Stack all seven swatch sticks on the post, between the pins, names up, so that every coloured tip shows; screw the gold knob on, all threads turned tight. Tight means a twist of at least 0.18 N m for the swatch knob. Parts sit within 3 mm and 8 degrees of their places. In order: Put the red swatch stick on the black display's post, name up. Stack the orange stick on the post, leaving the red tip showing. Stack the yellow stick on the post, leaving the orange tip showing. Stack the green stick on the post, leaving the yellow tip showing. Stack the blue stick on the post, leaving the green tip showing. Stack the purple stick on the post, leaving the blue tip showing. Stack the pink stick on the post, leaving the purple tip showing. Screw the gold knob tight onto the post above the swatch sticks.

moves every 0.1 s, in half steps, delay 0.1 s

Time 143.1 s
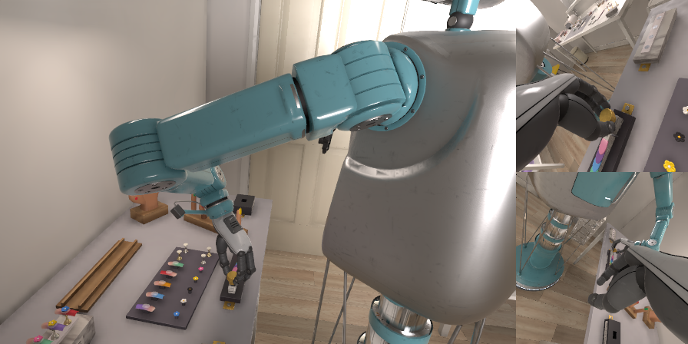C520 R555565500500600500463500407010t515529624i515565625m506543574e625532504 L489616401500600500426500567019t514470624i524435625m505436625e458535361

L497502499500534500500
L497500499500534500500
L499502498500536500500
L499502498501554502500
L499502498501582502500t502490498i499505499
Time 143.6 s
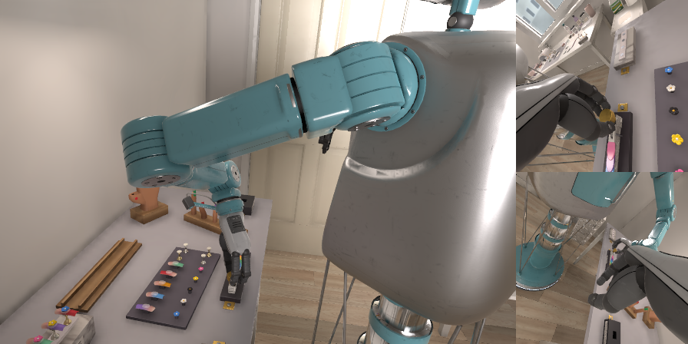C520 R555565500500600500463500407010t515529624i515565625m506543574e625532504 L489616401500600500457500590019t514470624i524436625m505436625e459536369

L499502498500584500500t501495499i500502500m500503499
L498500501500474500500t500499500i500499500m500499500
Lt500501500i500498500m500498500
Lt500502500i500498500m500498500
Lt501502500i500497500m500498500
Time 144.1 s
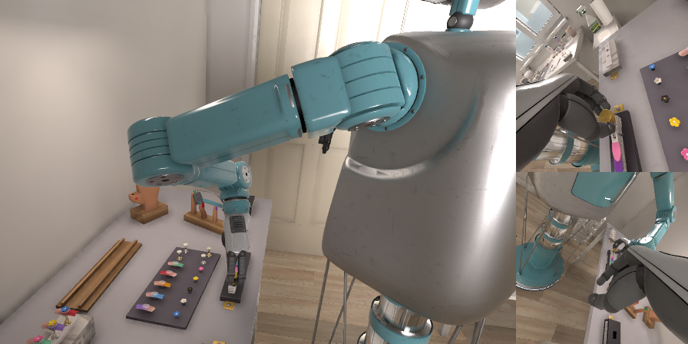C520 R554565500500600500463500407010t515529624i515565625m506543574e625532504 L488616401500600500470500595023t513472624i524434625m505434625e460537369

Lt501502500i500498500m500498500
Li500499500
Lm500498500
L502500499499496498500t501501500
L503500501499484498500i500499500m501499500
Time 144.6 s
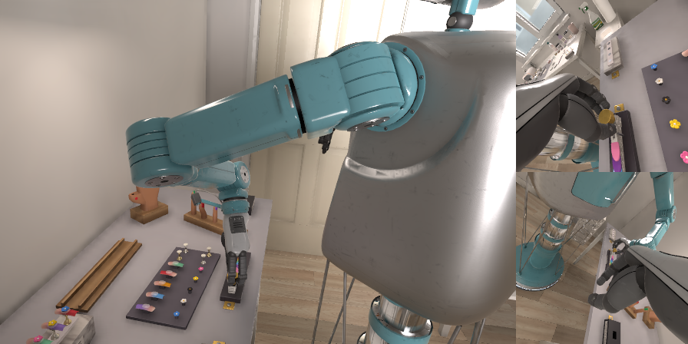C520 R554565500500600500463500407010t515529624i515565625m506543574e625532504 L489616401500600500469500595027t514474624i524432625m505432625e460537369

L503500501500468500500t501501500
L502500499500450500500e494494475
L499502498500436500500
L498500501500432500500
L500500500500432500500
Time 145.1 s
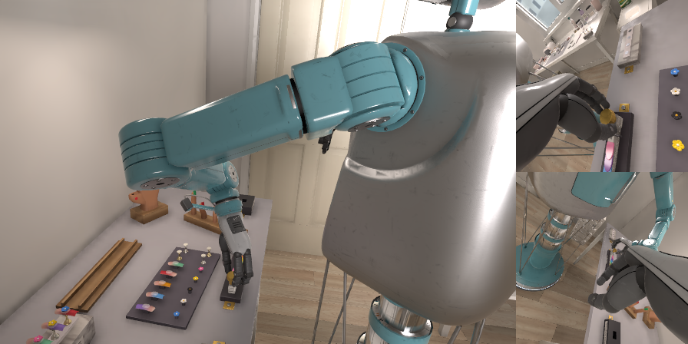C520 R554565500500600500463500407010t515529624i515565625m506543574e625533504 L489616401500600500433500575029t515475624i524431625m506431625e459536362

L500500500502432499500
L499500498502432499500
L499500498500432500500
L500500500499436498500e499482454
L500500500501448497500
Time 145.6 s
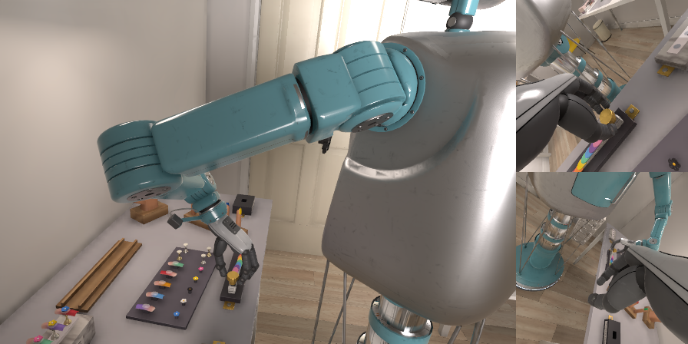C520 R554565500500600500463500407010t515529624i515565625m506543574e625532504 L489616401500600500402500521029t515475624i524431625m506431625e458533348

L500500500502466499500
L500500500500484500500
hold
L500500500500500500500
Lt500496500i500503500m500504500
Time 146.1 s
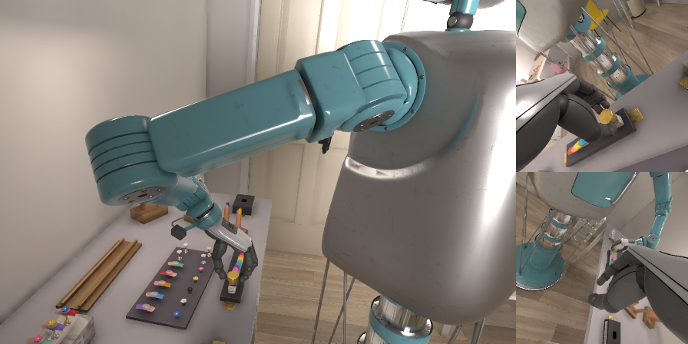C520 R554565500500600500463500407010t515529624i515565625m506543574e625532504 L489616401500600500400500500029t515475624i524431625m506431625e459532345

Lt500495500i500504500m500505500
Li500504500m500505500
Lt500501500i500504500m500506500
Li500504500m500501500
Lt501491498i500503499m500504498
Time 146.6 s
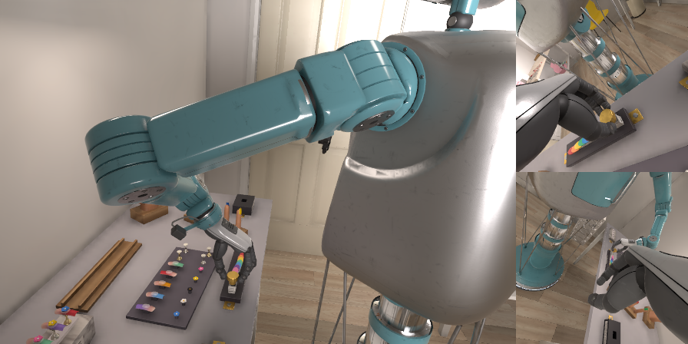C520 R554565500500600500463500407010t515529624i515565625m506543574e625532504 L489616401500600500400500500023t515473625i524435625m506436626e459532345

Lt502479494i499507498m499508496
Lt503470489i498511496m499513494
Li498512496
Li498513495m500514494
Lm500513494
Lt503473490
hold
L502498499500506500500t502477492i498511497m499511496
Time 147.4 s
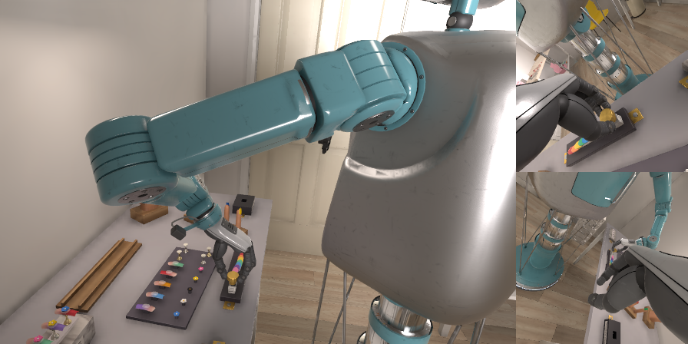C520 R554565500500600500463500407010t515529624i515565625m506543574e625532504 L489616401500600500400500500018t515470624i524436625m506437625e459532345

L502500499500526500500t502478493i498510497m500510496
L502500499500544500500t503475491i498511496m500511495
L500500500500548500500t503473490i498513496m500512495
L500500500500544500500t503475491i498512496m499511495
L500500500500540500500t503474490
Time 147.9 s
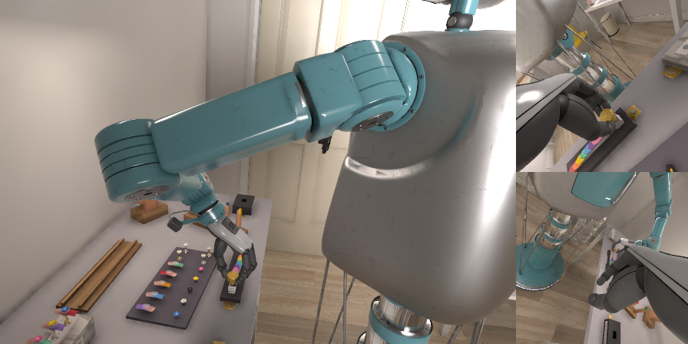C520 R554565500500600500463500407010t515529624i515565625m506543574e625532504 L489616401501600500404500529019t515470624i524436625m506437625e458534350

L500500500500540500500t502481494i498509498m500509497
L500500500500542500500
L500500500501542502500i498510497
L500500500501540502500m500509496
L500500500500540500500e500500532
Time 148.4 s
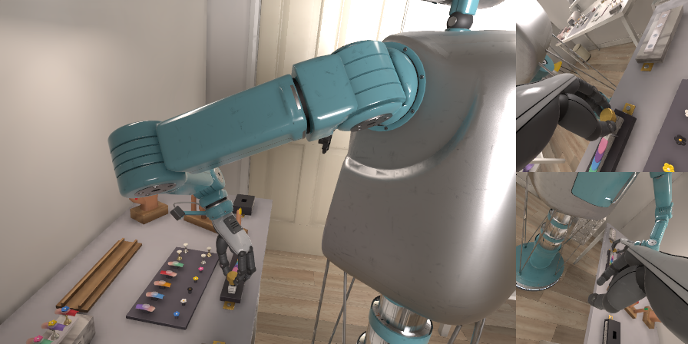C520 R555565500500600500463500407010t515529624i515565625m506543574e625532504 L489616401500600500424500565019t516470624i523436625m506437626e459536359

L500500500500540500500
L500500500500540500500
L500500500500540500500
L500500500500540500500
L500500500501540502500
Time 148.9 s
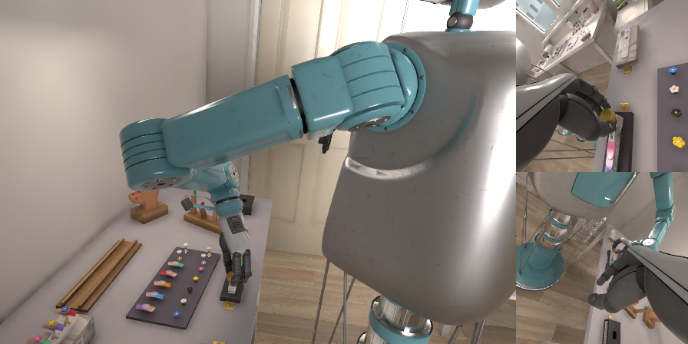C520 R554565500500600500463500407010t515529624i515565625m506543574e625532504 L489616401501600500453500588019t516471624i523436625m506437625e459537367

L500500500501540502500
L500500500500540500500
L501500502500542500500t500480494
L501500502500542500500
L501500502500540500500
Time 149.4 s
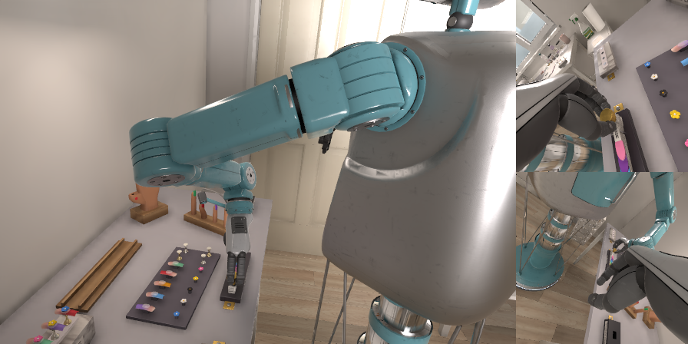C520 R554565500500600500463500407010t515529624i515565625m506543574e625532504 L489616401500600500489500599019t516470624i523435625m506437625e460537372

L500500500500540500500t500479493i499511497m499510496e503494520
L500500500500534500500t500481494i499510497m499509496
L501500502500520500500t500480493
Lt501481494
hold
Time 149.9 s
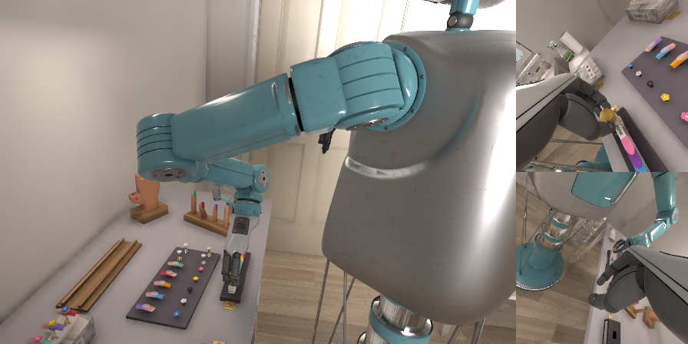C520 R554565500500600500463500407010t515529624i515565625m506543574e625532504 L489616401500600500512500599019t515470624i524435625m506437625e461536375

L500500500t501479493i498512496m500510496
Lt500486496i499508498m500507498
Lt500497499i500502499m500502499
L503500501500496500500t500501500i500499500m500499500
L501500502500482500500t500501500i500498500m500499500
L498500501500464500500t500502500i500498500m500498500
L497500499500442500500t500503500i500498500m500498500
L500500500500428500500t500504500i500497500m500497500
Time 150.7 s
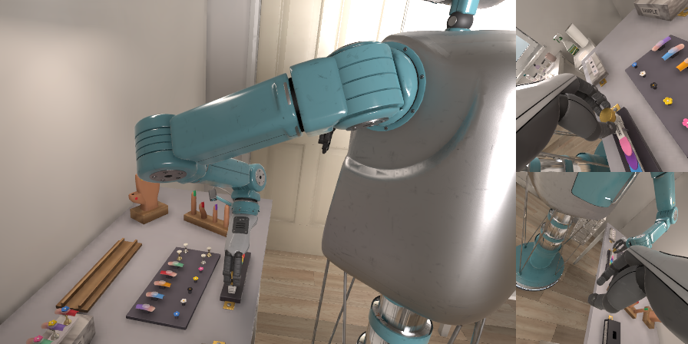C520 R554565500500600500463500407010t515529624i515565625m506543574e625532504 L489616401500600500494500600024t515472624i524433625m506434626e460537372

L499500498500424500500i500499500
L499500498500424500500t500501500
L498500501500424500500i499500500
L498500501500424500500m501499499e492490452
L499500498499424498500
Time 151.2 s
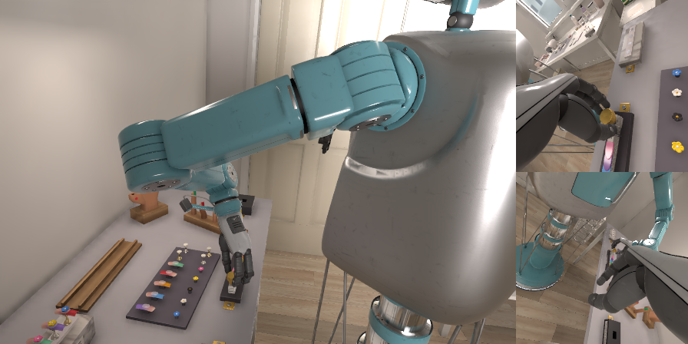C520 R554565500500600500463500407010t515529624i515565625m506543574e625532504 L489616401500600500431500572029t515475624i524431625m506432626e459536361

L499500498502424499500
L500500500502424499500
L500500500500428500500
L500500500500442500500
L499500498500462500500
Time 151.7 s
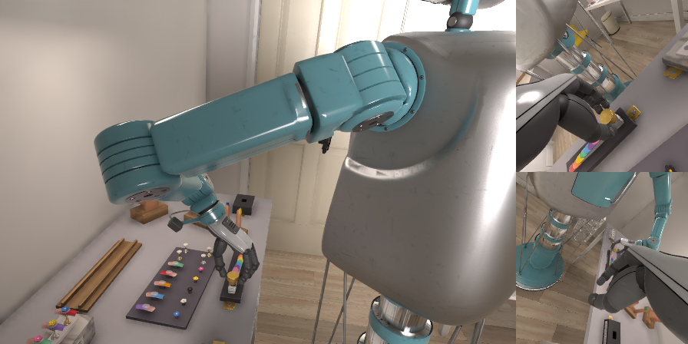C520 R554565500500600500463500407010t515529624i515565625m506543574e625532504 L489616401500600500401500512029t515475624i524431625m507431625e459533346

L500500500501482497500
hold
L500500500500500500500
Lt500496500i500504500m500503500
L500500500t500495500i500505500m500504500
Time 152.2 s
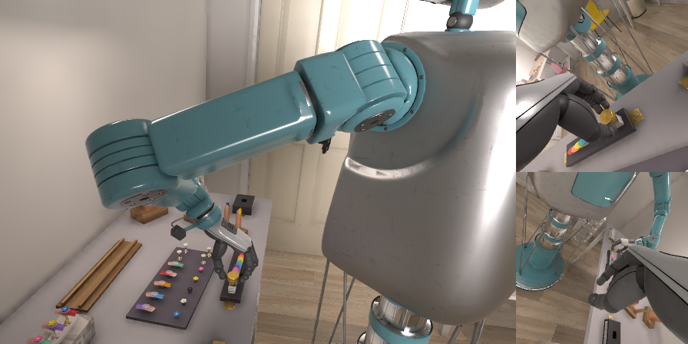C520 R554565500500600500463500407010t515529624i515565625m506543574e625532504 L489616401501600500400501499029t515475624i524431625m507431625e459533344

Li500505500
Lt500501500i500505500m500504500
Lt500501500i500501500m500504501
Lt500498499i500502499m499500500
Lt501485496i499506498m500504498
